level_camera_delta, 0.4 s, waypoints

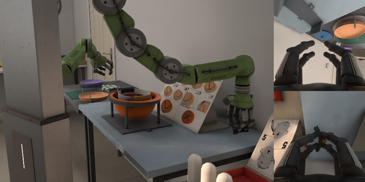R 414 412 1123, 0 100 0, -44 0 90, 4, tips 18 -10 145, 18 10 146, -18 10 146, -18 -10 146. L -183 258 1717, 34 64 69, -94 16 31, 25, tips 18 20 147, 18 -21 147, -18 -21 147, -18 21 146. Base. Camera 1293, 0 22 98, 100 2 0

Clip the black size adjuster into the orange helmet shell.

R377432561499501501496t500524485i500465477m500464475r500536475 L499500500500500500501i500500500m500499500r500500500 B500500500
